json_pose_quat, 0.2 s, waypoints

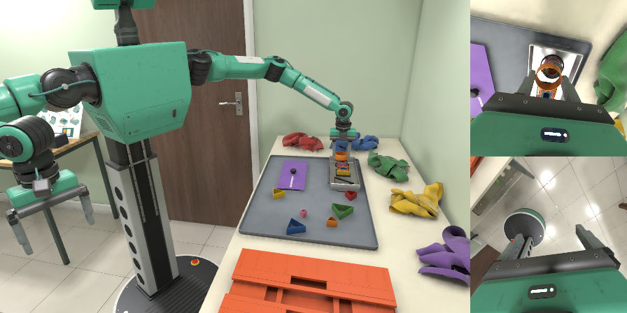R 382 -409 281, 0 0 -100, 0 -100 0, 110. L 466 744 74, 0 -1 -100, 88 47 0, 54. Base. Camera 1008 -504 640, -65 65 -39, 73 68 -7
{"right": {"position": [0.382, -0.409, 0.281], "rotation": [0.000, 1.000, 0.000, -0.001], "gripper": 0.110}, "left": {"position": [0.466, 0.744, 0.074], "rotation": [0.005, 0.516, 0.856, -0.004], "gripper": 0.054}, "base": [0.000, 0.000, 0.000]}

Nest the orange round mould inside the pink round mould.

{"left": {"position": [0.471, 0.751, 0.070], "rotation": [0.005, 0.516, 0.856, -0.001], "gripper": 0.052}}
